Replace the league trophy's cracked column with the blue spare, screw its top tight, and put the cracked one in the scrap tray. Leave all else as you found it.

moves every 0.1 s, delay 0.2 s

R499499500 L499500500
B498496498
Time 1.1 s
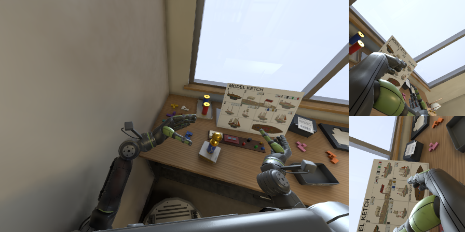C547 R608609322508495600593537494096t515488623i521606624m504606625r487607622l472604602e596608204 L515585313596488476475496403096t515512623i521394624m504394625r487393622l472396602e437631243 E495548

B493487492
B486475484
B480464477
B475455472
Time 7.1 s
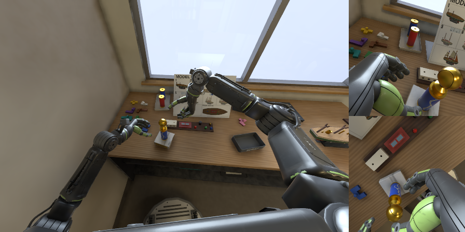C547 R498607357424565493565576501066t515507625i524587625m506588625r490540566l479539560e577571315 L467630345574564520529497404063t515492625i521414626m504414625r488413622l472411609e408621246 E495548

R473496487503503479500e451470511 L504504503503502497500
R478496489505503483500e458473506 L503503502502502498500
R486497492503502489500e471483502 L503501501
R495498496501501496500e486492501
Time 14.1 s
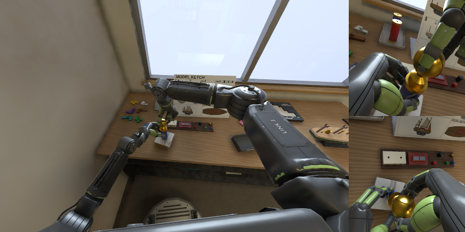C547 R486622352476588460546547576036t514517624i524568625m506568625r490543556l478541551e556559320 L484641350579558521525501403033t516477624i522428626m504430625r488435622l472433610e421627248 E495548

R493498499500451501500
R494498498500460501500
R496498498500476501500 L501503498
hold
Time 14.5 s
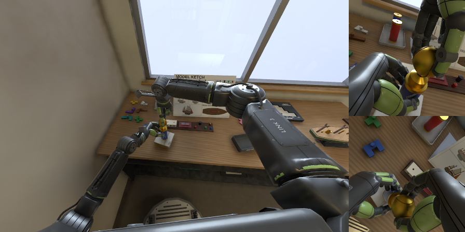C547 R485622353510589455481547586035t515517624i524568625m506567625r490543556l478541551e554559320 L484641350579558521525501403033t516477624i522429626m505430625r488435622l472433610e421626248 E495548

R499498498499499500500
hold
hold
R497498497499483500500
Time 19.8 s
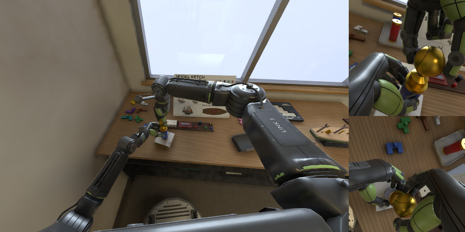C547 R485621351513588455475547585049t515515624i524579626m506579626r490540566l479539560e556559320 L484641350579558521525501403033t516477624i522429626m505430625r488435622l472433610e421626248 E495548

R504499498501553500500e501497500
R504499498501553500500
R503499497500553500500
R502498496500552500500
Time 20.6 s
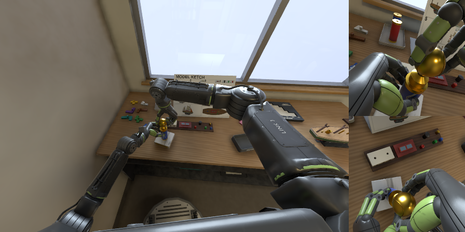C547 R485621351455588486584547527049t515515624i524579626m506579626r490540566l479539560e554561320 L484641350579558521525501403033t516477624i522429626m505430625r488435622l472433610e421626248 E495548

hold
hold
hold
hold
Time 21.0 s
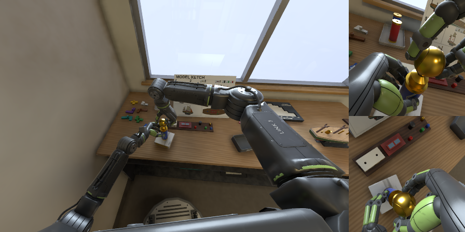C547 R485621351454588491587547517049t515515624i524579626m506579626r490540566l479539560e554561320 L484641350579558521525501403033t516477624i522429626m505430625r488435622l472433610e421627248 E495548

Lt498480495i498514496m500507497
R501500500
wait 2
R500499499 L500503498
hold
R500499499500499500500t500505500i500495500m500494500
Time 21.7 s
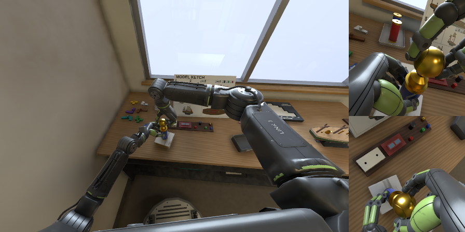C547 R485622351454588491587547517049t515515624i524579626m506579626r490540566l479539560e554561320 L484641350579558521525501403033t516477624i521429625m505430625r488435622l472433610e421626248 E495548

R501499499500497500500
R501499500500494500500t500505500i500494500m500494500
R500499500500491500500t500504500i500494500m500494500
R500499500500484500500t499500500i500494500m500499499
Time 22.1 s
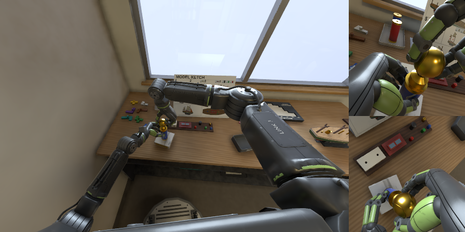C547 R485622351455588489586547520041t515519624i524575626m506574626r490540566l479539560e554561320 L484641350579558521525501403033t516477624i520429625m505430625r488435622l472433610e421626248 E495548

R499499501500474501500t500504499i500498499m500497498
R498498502500462501500t500512498i499495499m500494498r500500497l500500498
R498498502500451500500t501517497i499493498m500492498e502493501
R497498502500444500500t501515497r500500497l501500497
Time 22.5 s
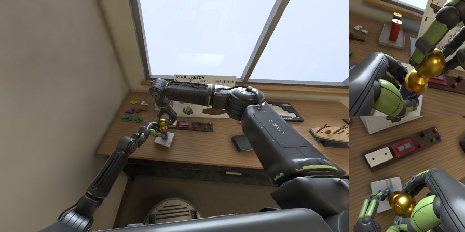C547 R485622351460588475575547546038t515520624i524572626m506572625r490540566l479539560e555561320 L484641350579558521525500403033t516477624i520429625m505430624r488435622l472433610e421626248 E495548

R497498501499442500500t501516497i499491498m500490497r500500497l501501497
R496498500499442500500t501517496i499490498m500489497r500500497e500498499
R496498499500442501500t500518496r500500497l500500498e498499500
R496498498500442501500r500500497l500500498e496501500
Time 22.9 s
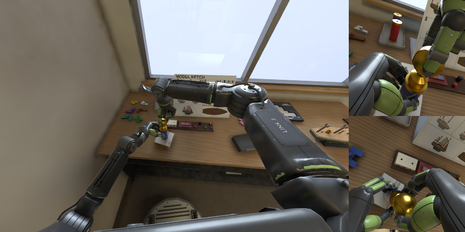C547 R485621351492588453516547587035t516521624i524572625m506572625r490540562l479539556e555559320 L484641350579558521525500403033t516477624i520429625m505430624r488435622l472433610e421626248 E495548

R496498497499441500500l500500498e494502499
R497498496499441500500r500501497l500501498e493502499
R498498495499441501500e491503500
R498498495499441501500e491503499
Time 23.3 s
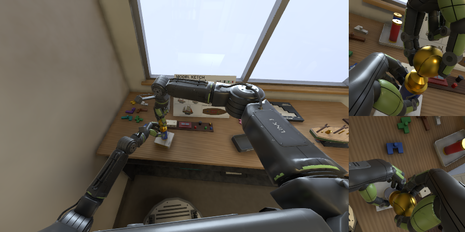C547 R485621351531588464442547567035t515521624i524571625m506571626r491540559l479540553e553559320 L484641350579558521525500403033t516478624i520429625m505431624r488435622l472433610e421626248 E495548

R499498494500442500500r499501499l500501499
R501498494500442500500
R502498494499441500500
R503498495499441500500r500501499l500501499e492500500
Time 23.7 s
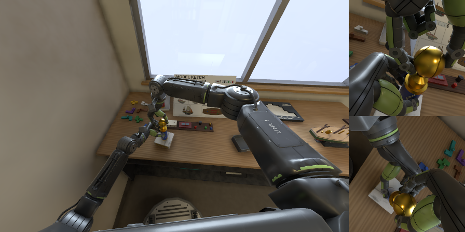C547 R485622351547588502412547497035t515521624i524571625m506571626r490542557l479541552e550561320 L484641350579558520525500403033t516478624i520429625m505431624r488435622l472433610e421626248 E495548

R503497495499442500500e493499500
R504497496499442500500e495498500
R505498497499442500500e498497500
R505497498500441500500e501498500
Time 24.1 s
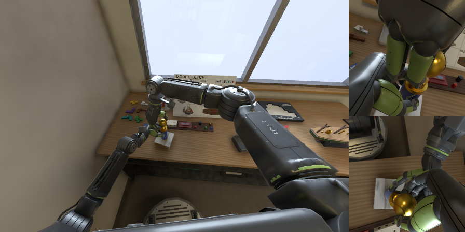C547 R485621351528588537447547429035t515521624i524571625m506571626r490542556l478542551e548561320 L484641350579558520525500403033t516478624i520429625m505431624r488435622l472433610e421626248 E495548

R506497499500441500500e502497501
R505498500499442500500e502495501
R505498501499442499500e502493501
R505497501500447499500
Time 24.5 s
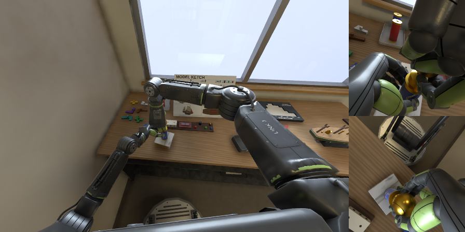C547 R485621351488588546522547415035t515521624i524571625m506571626r490543556l478542551e549560320 L484641350579558520525500403033t516478624i520429625m505431624r488435622l472433610e421627248 E495548

R504498502500457500500
R503498501499472500500
R502498500499488500500
hold
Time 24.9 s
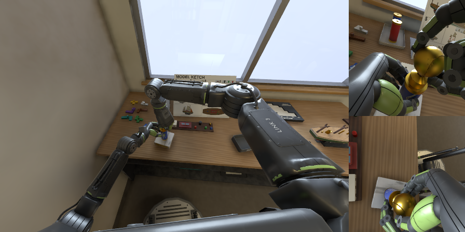C547 R485621351461588526573547451035t515521624i524571625m506571626r490543556l478542551e551558320 L484641350579558521525500403033t516478624i520429625m505431624r488435622l472433610e421627248 E495548

hold
hold
hold
R501498499501503499500t500509498i499495499m500495498
R500498499501507499500t501500500i500499500m500499500
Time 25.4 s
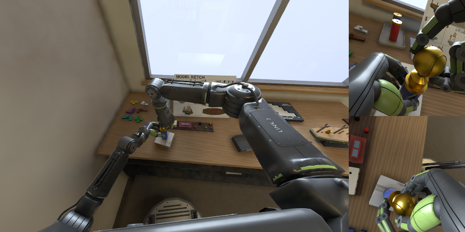C547 R485621351459588523576547455035t515521624i524571625m506571626r490543556l478542551e551558320 L484641350579558521525500403033t516478624i520429625m505431624r488435622l472433610e421626248 E495548

R500498498500514500500t500498500i500502500m500502500
R499498498500523501500t501496500i500504500m500504500
R498498497500534500500t501494500i500506500m500507500r500499502l500499501
R497499496500544500500t500495500i499506500m500506499r500497503l501497503e494503499
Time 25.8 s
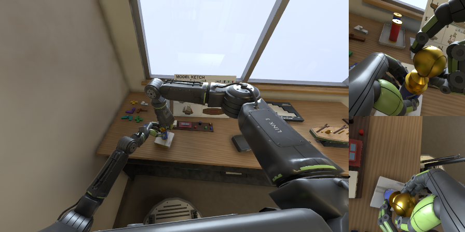C547 R485621351464588530567547443040t514519624i525573626m506574626r490543556l478542551e550559320 L484641350579558521525500403033t516478624i520429625m505431624r488435622l472433610e421626248 E495548

R497500498501550500500t500498500i499503500m500503500r500498506l500499504e495501499
R497499499501554500500m500500499r500499504l500499503
R497499499501555500500i500499500m500499500r500500503l500501504
R497499499501556500500m500499500r500500502l501499504 Lt498479495i500514497m500506499
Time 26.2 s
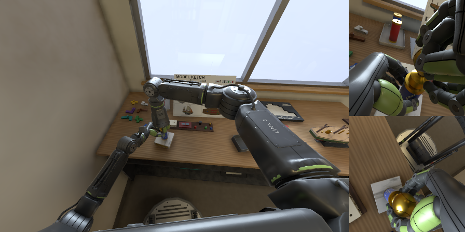C547 R485621351492588546516547413050t515515624i524579626m506580625r490540560l478540554e548561320 L484641350579558520525500403033t516478624i520429625m505431624r488435622l472433610e421626248 E495548

R497499501501556500500r500500502l501499504e498501500
R498500502501556500500r500500502
R499499502501555500500r500500502e502498501
R499499502501555501500r500500502
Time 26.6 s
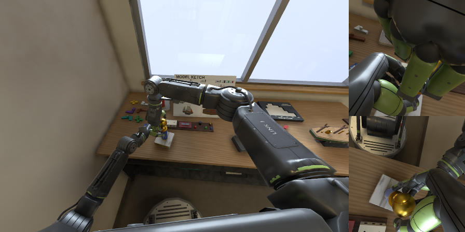C547 R484621351530588537445547431049t515515624i524579626m506579625r490540563l479539559e547562320 L484641350579558521525500403033t516477624i521429625m504430625r488435622l472433610e421626248 E495548

R500499503501556501500
R501499503501555500500e506499501
R502499503501555500500
R502499503501556500500e508494501
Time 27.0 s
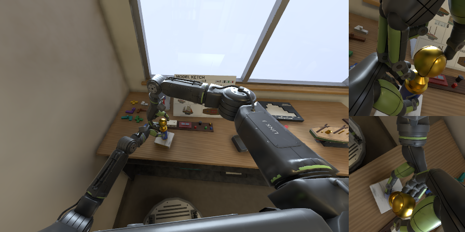C547 R485621351547588502412547496049t515515624i524579626m506579625r490540566l479539560e550561320 L484641350579558521525500403033t515477624i521429625m504430625r488435622l472433610e421627248 E495548

R503499502501556500500
R504499502501556500500
R504499501501556501500
R504499501501556501500e504497501
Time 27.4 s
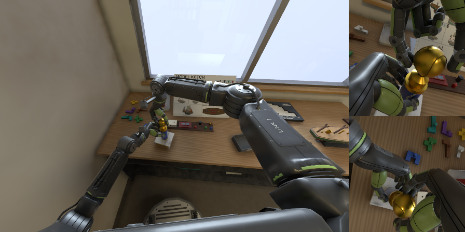C547 R485621352533588466439547563049t515515624i524578626m506579625r490540566l479539560e554559320 L484640350579558521525500403033t515477624i521429625m504430625r488435622l472433610e421626248 E495548

R504499500500556500500e503496500
R504499499500556500500e501500500
R504499498501556500500e500502500 L501504498
R504499497501556500500e499502500
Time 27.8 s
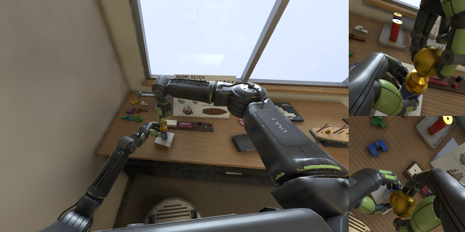C547 R485621351496588453507547588049t515515624i524578626m506579625r490540566l479539560e556559320 L484641350579558521525500403033t515477624i521429625m504430625r488435622l472433610e421626248 E495548

R504499496500556500500e497503500
R503499496500554500500e494504500
R502499497500547500500e493504500
R501499497500536500500
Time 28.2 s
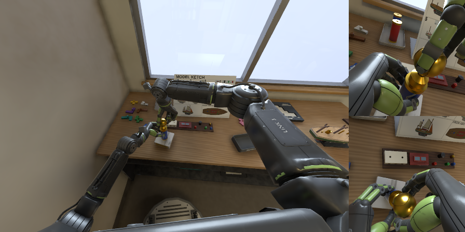C547 R485621351462588472571547552049t515515624i524578626m506579625r490540566l479539560e555560320 L484641350579558521525500403033t515477624i521429625m504430625r488435622l472433610e421626248 E495548

R500499498500520499500
R500499499
R501499499500501500500
hold
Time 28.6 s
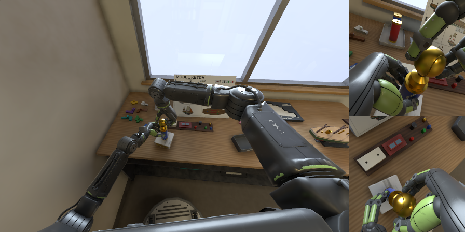C547 R485621351454589491587546517049t515515624i524578626m506579625r490540566l479539560e554561320 L484641350579558521525500403033t515477624i521429625m504430625r488435622l472433610e421626248 E495548

hold
R501499500500498500500t500505500i500494500m500495500
R501499500500495500500
R500499500500492500500t500505500i500494500m500495500
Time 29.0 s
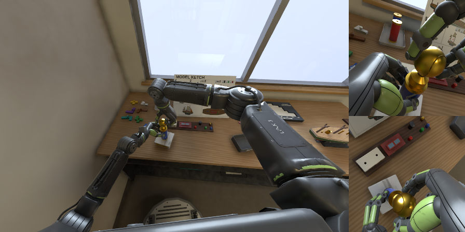C547 R485621351454588491587547517049t515515624i524578626m506579625r490540566l479539560e554561320 L484641350579558521525500403033t515477624i521429625m504430625r488435622l472433610e421626248 E495548

R500499500500488500500t500504500i500499500m500495500
R500499501500479501500t500504500m500495500
R500499502500469501500i500496499m500498499
R499499502500457500500t500510498i499492499m500496498r500501498l500500498e502493501
